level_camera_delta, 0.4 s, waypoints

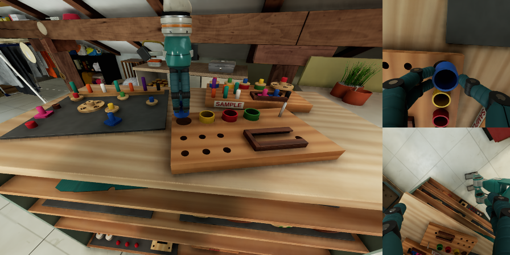R 386 -97 -123, -1 100 1, -85 0 -53, 126, tips 0 -75 146, 12 74 147, -12 74 147. L -28 152 325, 0 100 0, -10 0 99, 36, tips 0 27 145, 12 -25 146, -12 -26 146. Base. Head 46 36. Camera 238, 0 59 81, 100 0 0

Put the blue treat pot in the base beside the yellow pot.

R500500500 L506511495500500500485t500490497i500508498m500508498 B500500500 E500500
